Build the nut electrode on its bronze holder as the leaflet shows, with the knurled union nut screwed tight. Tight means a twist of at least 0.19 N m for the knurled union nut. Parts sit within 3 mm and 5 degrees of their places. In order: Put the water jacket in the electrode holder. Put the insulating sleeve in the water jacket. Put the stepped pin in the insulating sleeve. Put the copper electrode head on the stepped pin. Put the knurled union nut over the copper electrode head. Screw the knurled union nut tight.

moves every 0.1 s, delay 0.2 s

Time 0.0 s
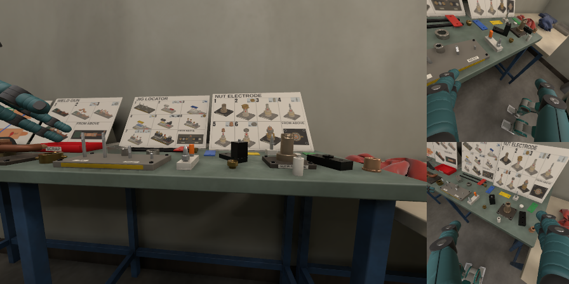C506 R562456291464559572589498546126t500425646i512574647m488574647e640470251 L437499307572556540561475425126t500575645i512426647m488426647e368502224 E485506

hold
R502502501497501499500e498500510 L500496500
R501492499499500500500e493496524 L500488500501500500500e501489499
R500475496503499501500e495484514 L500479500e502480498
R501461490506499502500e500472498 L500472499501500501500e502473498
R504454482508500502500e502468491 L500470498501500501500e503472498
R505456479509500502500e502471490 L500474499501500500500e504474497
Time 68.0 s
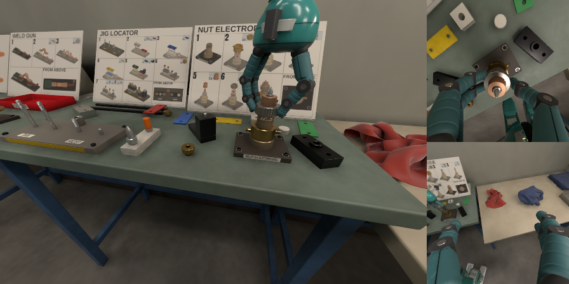C532 R590455212533559573592498460126t500425646i512574647m488574647e603469123 L528524312501600501559500420035t500526645i512475646m488474646e454471323 E537531

L498500500500553500500
L498500500501553500500
L498500500501553500500
L498500500501554501500
L499500501500553501500
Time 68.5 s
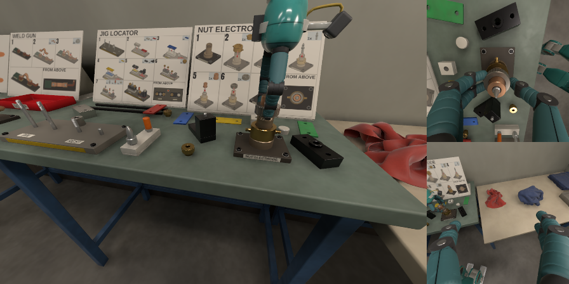C532 R590455212533559573592498460126t500425646i512574647m488574647e603469123 L527524312502600500455501411035t500526645i512474647m488474647e453471323 E537531

L499500501500553501500
L499500501501551500500
L499500501501542500500
L499500501500530500500t500485496i500512497m500512497
L499500501500517500500t500495499i500504499m500504499
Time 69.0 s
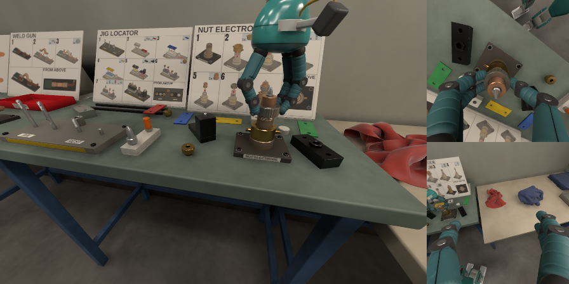C532 R590455212533559573592498460126t500425646i512574647m488574647e603469123 L527524312501600500403501477035t500526645i512474647m488474647e453471323 E537531

L499500500500505500500t500501500i500499500m500499500
L499500500500490500500t500502500i500498500m500498500
L500500500500477500500t500503500i500497500m500497500
L500500500500463500500t500504500i500496500m500497500e500496500
L500500500500453500500t500504500i500496500m500497500
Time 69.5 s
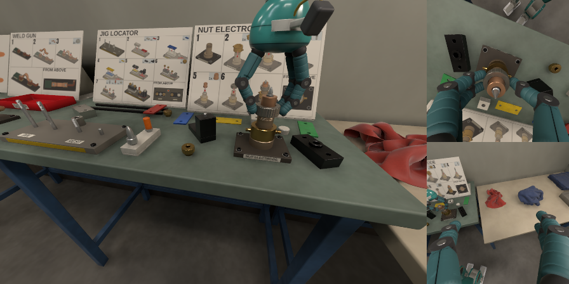C532 R590455212533559573592498460126t500425646i512574647m488574647e603469123 L527524312501600499401501487040t500528645i512472647m488471647e453471323 E537531

L501499499499448500500
L501500499499446500500t500502500i500499500m500499500
L501500500500447500500
L501500500500447499500
L501500499499447499500
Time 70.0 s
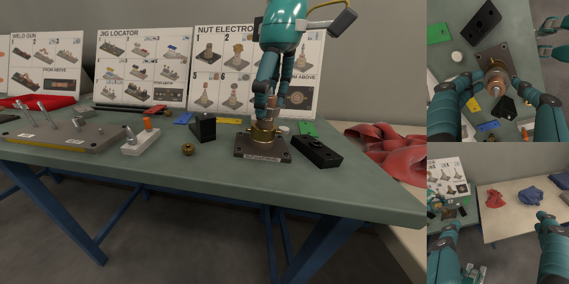C532 R590455212533559573592498460126t500425646i512574647m488574647e603469123 L527524312500600500458500409048t500532645i512468647m488468647e453470323 E537531

L500500500499447500500
L500500500500447500500
L501500500500447500500
L501500500499447499500
L501500501499447499500
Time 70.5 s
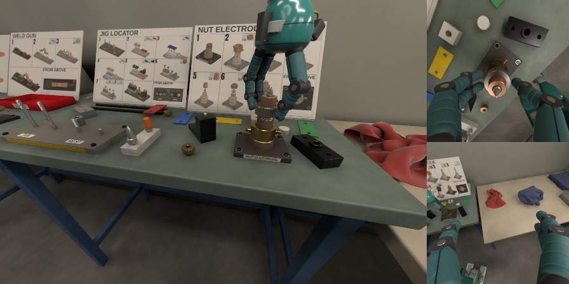C532 R590455212533559573592498460126t500425646i512574647m488574647e603469123 L528524312501600501546500411048t500533645i512468647m488468647e453471323 E537531

L500500501500447500500
L500500501499447500500
L500500500499447500500
L500500501499447500500e500497500
L500500501500446500500
